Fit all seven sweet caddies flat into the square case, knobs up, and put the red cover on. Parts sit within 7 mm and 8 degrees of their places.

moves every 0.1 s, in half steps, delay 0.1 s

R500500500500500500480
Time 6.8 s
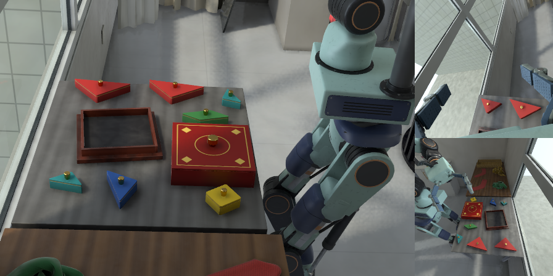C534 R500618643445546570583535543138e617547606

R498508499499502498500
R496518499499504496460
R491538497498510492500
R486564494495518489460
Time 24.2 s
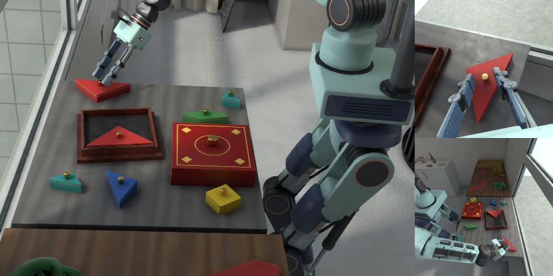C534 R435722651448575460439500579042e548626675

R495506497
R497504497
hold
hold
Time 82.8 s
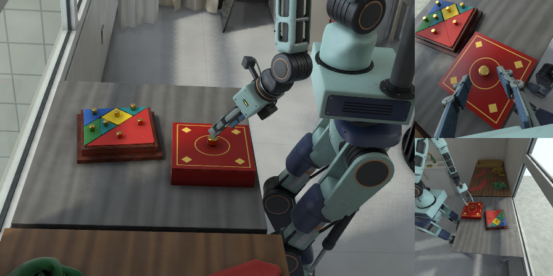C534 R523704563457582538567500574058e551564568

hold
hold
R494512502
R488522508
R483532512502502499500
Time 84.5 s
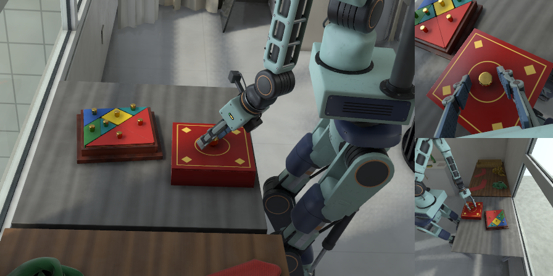C534 R516716568458582539568500574058e558572548

R500500500500500500460
R500500500500500500460
R500500500500500500466
hold
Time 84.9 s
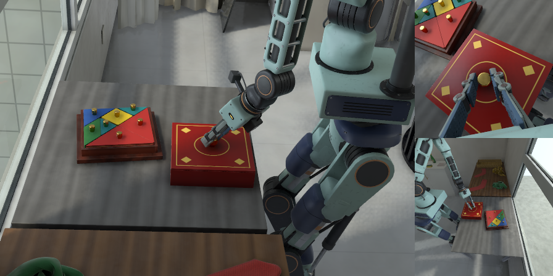C534 R516716568458582539568499574027e558572549

hold
hold
R500492500
R500480500
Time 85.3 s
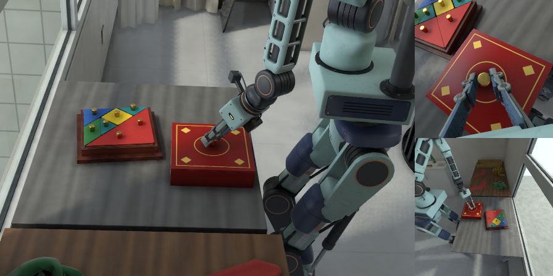C534 R516716568458582539568499574027e558572549

R493458504
R480440510500498500500
R461432516500496500500
R444436521500494500500
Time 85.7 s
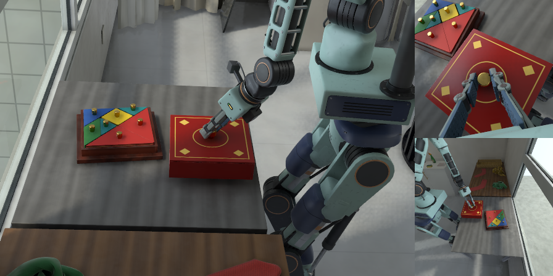C534 R513706569458582538567500575027e562563560

R434452524502492499500
R431470527502490501500
R432486525501490502500
R434496524501492502500
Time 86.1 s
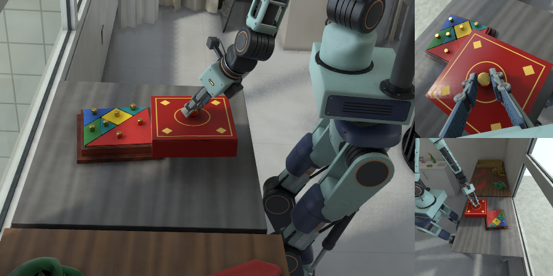C534 R500697574456582536562499578027e561559567

R434502524501492502500
R438504523501492502500
R457502515500494500500
R474500510
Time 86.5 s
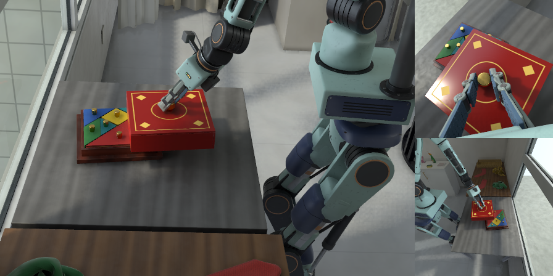C534 R486698579453582534557499582027e555562569

R489498503
R496498501
hold
hold
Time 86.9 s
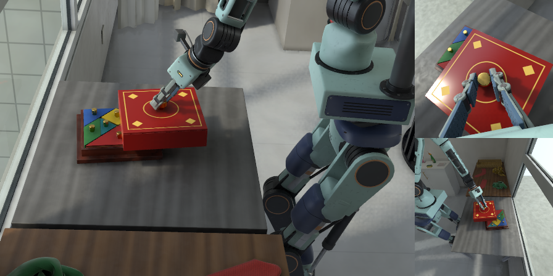C534 R482698581453582533556499583027e554562570

R490500503
R479500506
R464502511
R450502513
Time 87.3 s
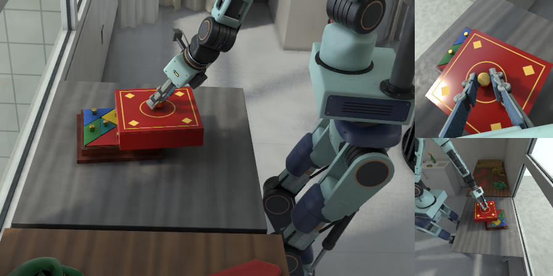C534 R479698582453582533556499583027e552563570

R444502515
R444502515501500502500
R444502515
R444502517
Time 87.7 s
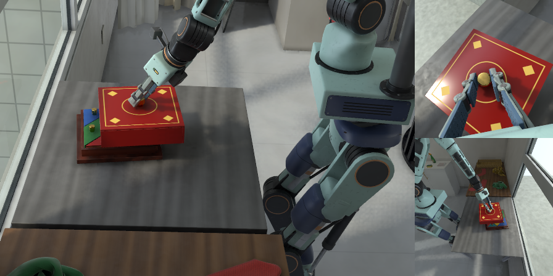C534 R466699585453582534557499582027e546567572

R444500517
R448502514
R461500510
R479502506
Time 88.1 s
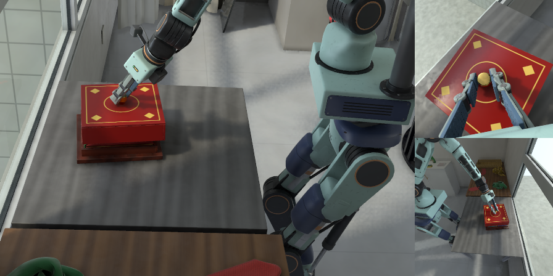C534 R454700589453582534557498582027e539571575

R492508502
R500516500
R501520498
R502522499
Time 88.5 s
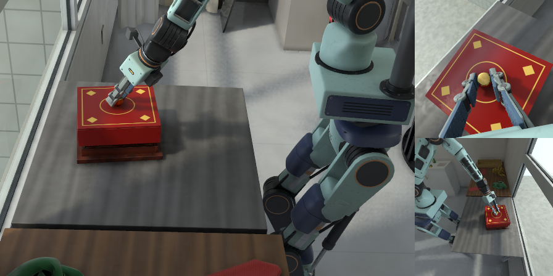C534 R453703589453581534556499583027e537574574

R500524500
R500524500
R500522500
R502522499
